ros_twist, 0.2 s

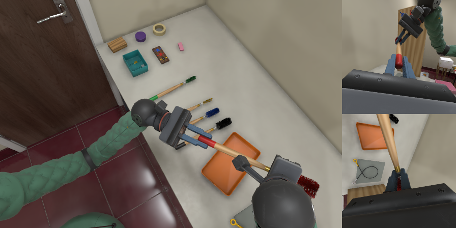R 816 -8 403, 57 16 -81, 63 55 55, 10. L 714 147 367, 53 -82 21, -80 -57 -19, 17. Camera 529 38 927, 22 36 -91, 89 -45 4

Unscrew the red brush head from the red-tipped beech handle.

right_twist: {linear: {x: -0.001, y: -0.001, z: -0.002}, angular: {x: 0.23, y: -0.34, z: 0.08}}
right_gripper: {position: 0.000}
left_twist: {linear: {x: 0.001, y: 0.002, z: -0.003}, angular: {x: -0.49, y: 0.73, z: -0.18}}
left_gripper: {position: 0.000}
